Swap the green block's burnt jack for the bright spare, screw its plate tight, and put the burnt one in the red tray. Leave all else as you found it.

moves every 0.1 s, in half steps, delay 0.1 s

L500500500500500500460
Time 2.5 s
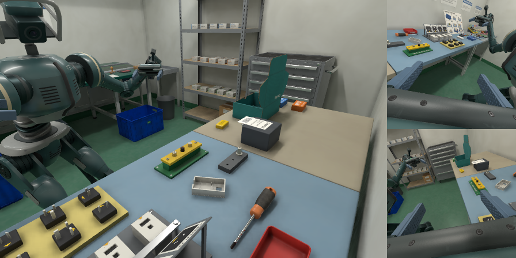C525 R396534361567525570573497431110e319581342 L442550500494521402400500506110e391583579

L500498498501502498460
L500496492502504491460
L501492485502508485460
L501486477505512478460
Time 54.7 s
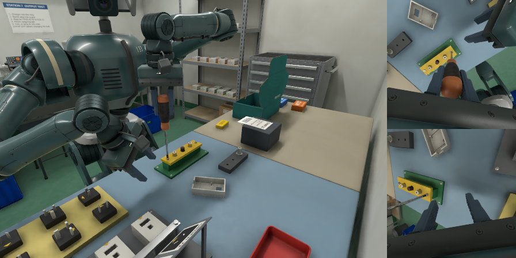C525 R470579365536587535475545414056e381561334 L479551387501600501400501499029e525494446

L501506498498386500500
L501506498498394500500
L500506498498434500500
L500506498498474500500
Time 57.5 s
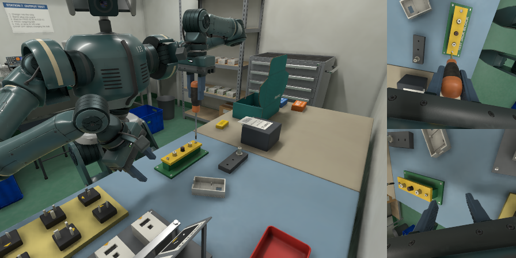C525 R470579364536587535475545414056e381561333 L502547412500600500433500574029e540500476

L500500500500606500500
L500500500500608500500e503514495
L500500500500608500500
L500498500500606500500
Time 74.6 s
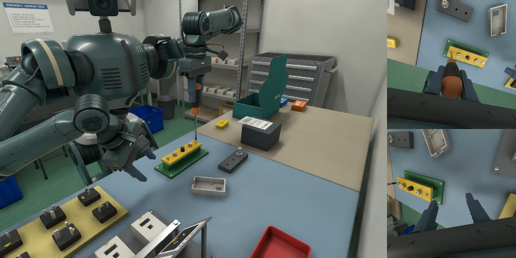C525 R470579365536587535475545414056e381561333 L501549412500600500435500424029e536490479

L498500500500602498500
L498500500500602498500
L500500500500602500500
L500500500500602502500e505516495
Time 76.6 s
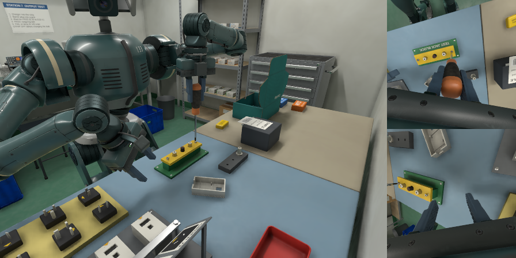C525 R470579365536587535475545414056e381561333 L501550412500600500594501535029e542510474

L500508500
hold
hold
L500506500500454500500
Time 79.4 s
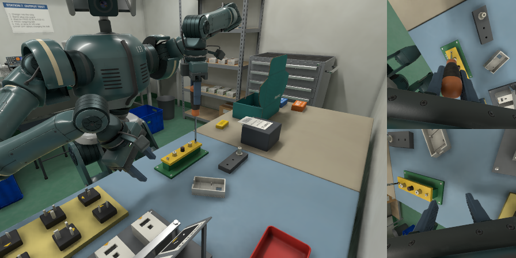C525 R470579365536587535475545414056e381561333 L501551412500600501530501404029e535487479

L500486498498508499500
L500486498498558499500
L500494500500588500500
L502500500500600500500
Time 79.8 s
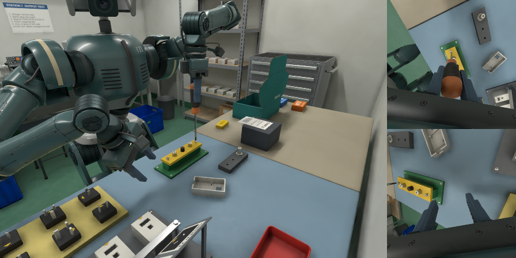C525 R470579365536587535475545415056e382561333 L501549412500600500515500401029e534485480

L502500500498602500500
L500500500498602500500e510518498
L500500500500604498500
L500500500500604498500
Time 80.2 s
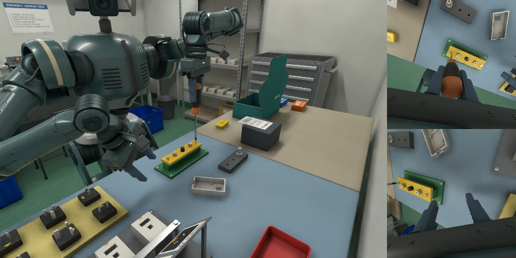C525 R470579365536587535475545414056e381561333 L502549412500600500442500418029e537491479

L498500500500604500500
L500500502500602500500
L500500500500602500500e506516499
L500500500498602500500
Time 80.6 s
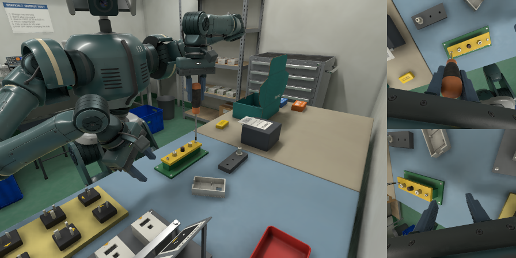C525 R470579365535587535475545415056e381561334 L502549412500600500402500482029e539496477

L498498500498602500500
L500500502500602500500
L500500500500604500500
L500500500500604500500e503512495
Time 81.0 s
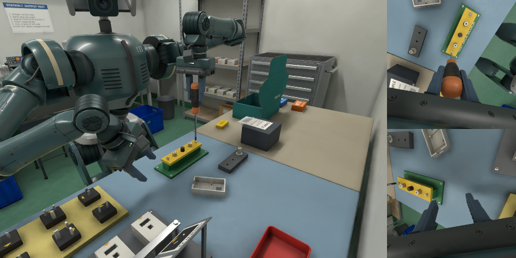C525 R470579365536587535475545414056e381561333 L501549412500600500417500556029e540500477

L500500500500602500500
L500500500500602500500
L500500500498604500500
L500500500498604500500
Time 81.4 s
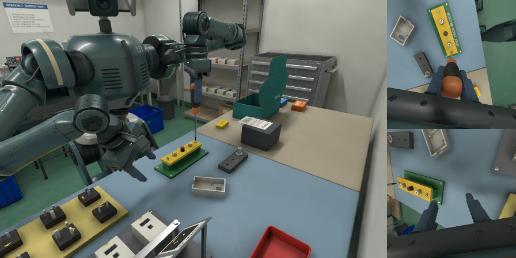C525 R470579365536587535475545414056e381561333 L501549412500600500479500598029e541504476

L500502502500602498500e503514495
L500502500500602498500
L498500500500604500500
L500500500500604500500
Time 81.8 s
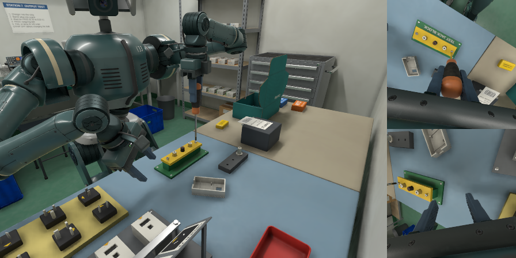C525 R470579365536587535475545414056e381561334 L501549412500600500553500585029e542508475

L500500500500598500500e500500500
L500502500500572500500e498482507
L500504500500544500500
L500510500500522500500
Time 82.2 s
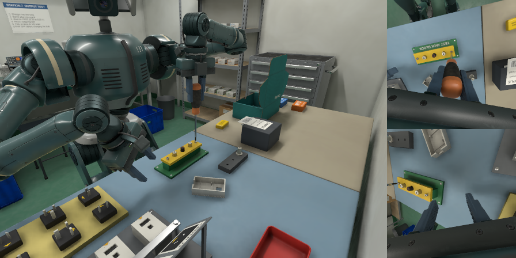C525 R470579365536587535475545415056e381561333 L501549412500600500593500538029e542508474

L500512500
L500508500
hold
hold
L500504500500454500500
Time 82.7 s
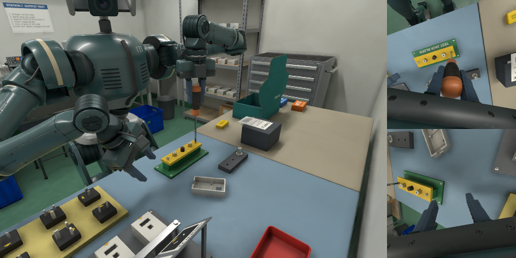C525 R470579365536587535475545414056e381561333 L501551412500600500595500532029e542509474

L500504500500408500500e498484507
L500504500500392500500
L500504500500390500500
L500504498500390500500
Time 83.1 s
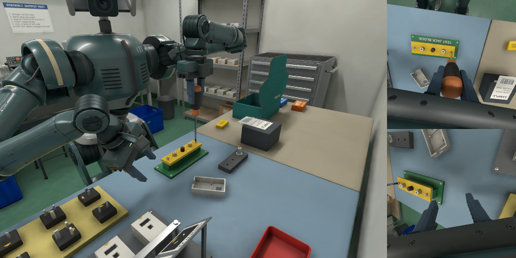C525 R469579365536587535475545414056e381561333 L501551412500600500566500575029e541507475

L500504498500388500500e498482507
L500504498500388500500
L500504498498390500500
L500504498498390500500e496482509
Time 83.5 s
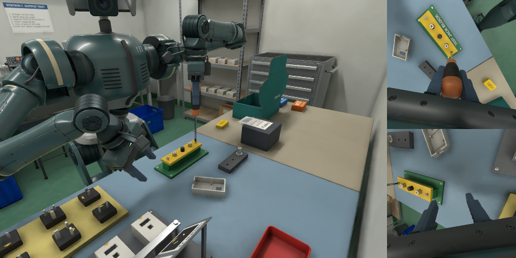C525 R470579365536587535475545414056e381561333 L501551412500600501490499600029e541503476

L500504498498390500500
L500504498498388500500
L501504496498388500500e493478506
L501504496498390500500
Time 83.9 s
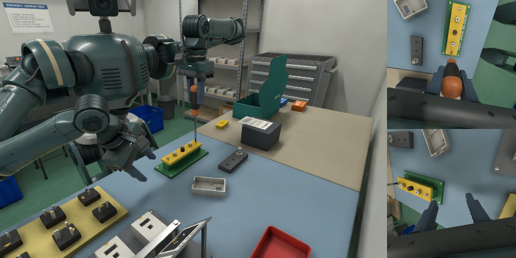C525 R470579365536587535475545414056e381561333 L501551413500600501421500562029e540499477

L499504496498390499500
L500504498498388499500
L501504498498388499500e490476509
L501504498498390499500
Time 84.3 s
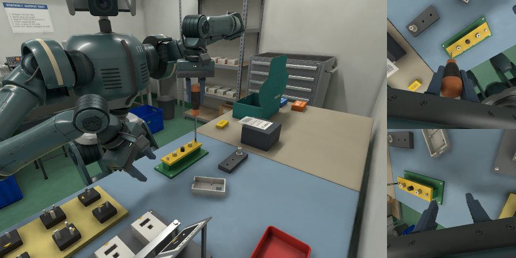C525 R470579365536587535475545414056e381561334 L501551413500600501401500485029e538494478

L501504496498388499500
L501504498498390499500
L501504498498388499500e487472505
L501504498498388499500
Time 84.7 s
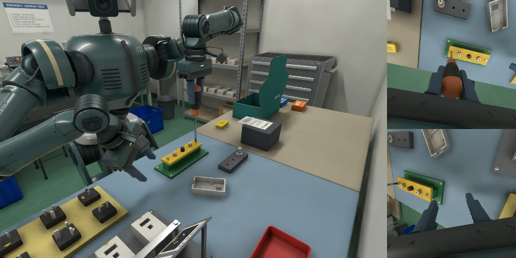C525 R470579365536587535475545414056e382561333 L501551413500600501443501418029e536489479

L501504498500388500500
L501504498500390500500
L501502498500400498500
L501494498498450499500
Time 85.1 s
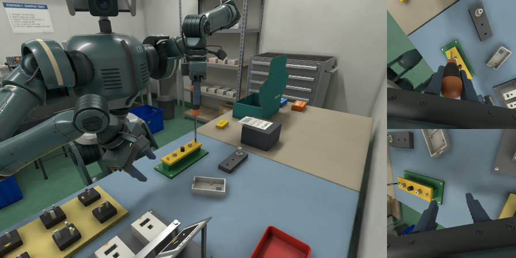C525 R470579365536587535475545414056e381561333 L501551413499600501521501402029e533484480

L501486498498508499500
L502486500498558499500e503504503
L500494500500588500500e510514500
L500500500500600500500
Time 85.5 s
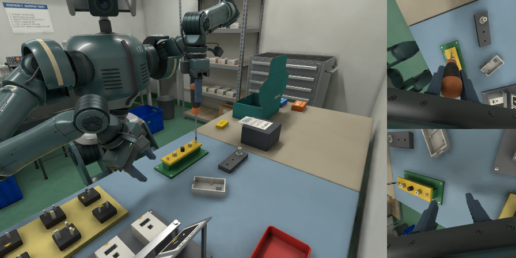C525 R470579365535587535475545415056e381561333 L502549412500600500531500405029e532483480

L500500500500602500500
L498500500500604500500
L500500500498604500500e510522498
L500500500498602500500
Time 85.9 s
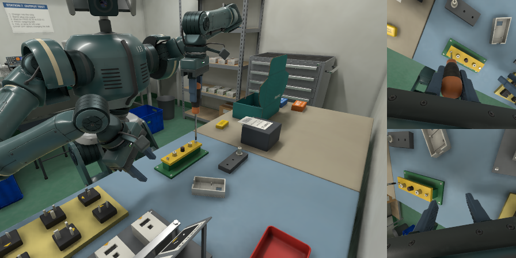C525 R470579365536587535475545414056e381561333 L501549412500600500450500414029e535488479

L500500500500602500500
L500500500500602498500
L500500500498602500500e507518496
L500500500500604500500
